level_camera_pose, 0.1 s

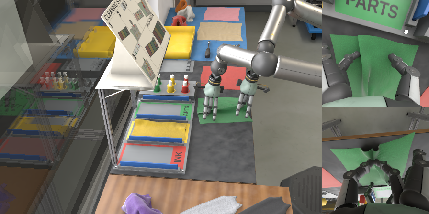R 326 1060 1471, -24 97 3, -16 0 -99, 0, tips 0 -13 146, 23 89 139, 0 3 148, -23 90 139. L 156 1079 1487, -24 97 0, -1 0 100, 69, tips 0 41 145, 23 -101 131, 0 -45 146, -23 -101 131. Base. Camera 1097, -4 58 81, 100 7 0
R581765618476597503484500401000t500500500i500500500m500500500r500500500 L539770622476597500499500600069t500500500i500500500m500500500r500500500 B500500500

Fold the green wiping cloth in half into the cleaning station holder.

Rt500506498i500499500m500491496r500504497 L539770622477597499499500600046t500491499i500506505m500515499r500506505
